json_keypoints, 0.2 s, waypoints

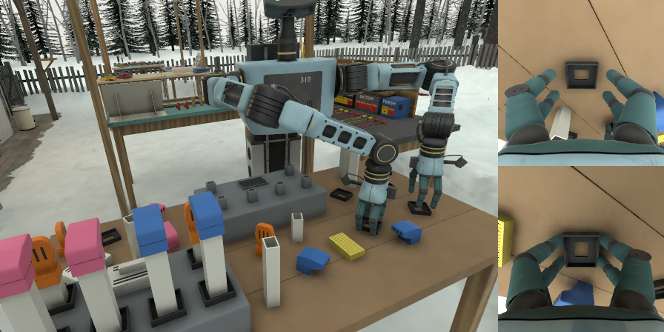R 418 120 16, 0 0 -100, -65 76 0, 50, tips 19 -32 131, 19 34 132, -19 33 132, -19 -32 132. L 383 315 49, 0 0 -100, 89 -45 0, 70, tips 19 43 131, 19 -43 131, -19 -43 131, -19 43 131. Base. Camera 1020 -345 505, -90 19 -40, 22 97 -4
{"right": {"points": [417.7, 120.2, 135.6, 440.7, 93.6, 15.6, 395.1, 146.2, 15.5], "thumb": [18.6, -32.3, 131.2], "index": [18.6, 33.6, 131.5], "middle": [-18.6, 32.9, 131.6], "ring": [-18.6, -32.4, 131.5]}, "left": {"points": [382.7, 314.5, 168.9, 422.9, 294.9, 48.9, 342.9, 335.0, 49.0], "thumb": [18.6, 43.0, 131.3], "index": [18.6, -42.7, 131.3], "middle": [-18.6, -42.7, 131.3], "ring": [-18.6, 42.9, 131.0]}, "base": [0.0, 0.0, 0.000]}

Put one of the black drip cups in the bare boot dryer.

{"right": {"points": [417.4, 119.5, 141.8, 434.6, 99.8, 21.9, 400.6, 138.7, 21.8], "thumb": [18.6, -16.1, 126.7], "index": [18.6, 7.4, 124.0], "middle": [-18.6, 7.9, 124.0], "ring": [-18.6, -7.9, 124.0]}, "left": {"points": [382.8, 314.5, 168.9, 423.0, 294.9, 48.9, 342.9, 335.0, 48.9], "thumb": [18.6, 43.2, 130.5], "index": [18.6, -42.5, 130.6], "middle": [-18.6, -42.6, 130.6], "ring": [-18.6, 42.7, 130.6]}}
